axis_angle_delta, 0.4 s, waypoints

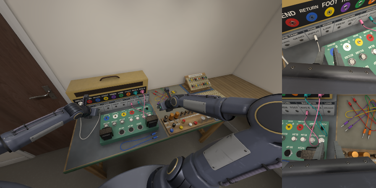R 455 -288 205, 59 9 -80, 15 -99 0, 28. L 567 162 171, 57 -27 -78, -43 -90 0, 24. Base. Head -16 41. Camera 53 -23 725, 72 -21 -66, -28 -96 0

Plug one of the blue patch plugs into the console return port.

right position: 0.0 0.0 0.0
left position: -8.1 -12.4 -3.0; rotation: -0.07 -0.11 -0.99 16.2
base: 0.0 0.0 0.0
head: 0.1 0.0
